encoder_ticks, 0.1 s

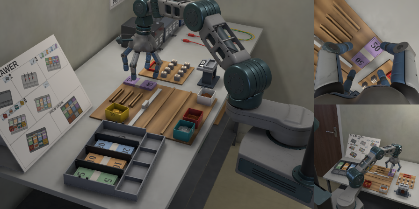R joints -14 29 51 57 -16 74 77, 712 -46 72, -2 8 -100, 23 -97 -9, 106, tips 0 -63 158, 63 0 158, 0 63 158, -63 0 158. Torso joints 539. Camera -261 1213 909, 49 -69 -53, -80 -60 4
1885,2377,2630,2697,1869,2885,2922,106,0,-63,158,63,0,158,0,63,158,-63,0,158,539

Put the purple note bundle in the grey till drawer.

1881,2380,2640,2703,1883,2869,2909,107,0,-63,158,63,0,158,0,63,158,-63,0,158,539
